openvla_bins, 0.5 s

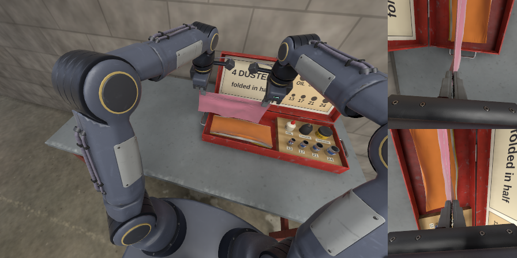R 272 -100 578, 6 43 90, 27 -87 40, 3. L 41 -155 618, 7 43 90, -28 87 -40, 2. Base. Camera 590, 0 -61 -79

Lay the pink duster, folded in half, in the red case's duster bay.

128 128 128 128 128 128 13 128 128 128 128 128 128 0 127 96 128
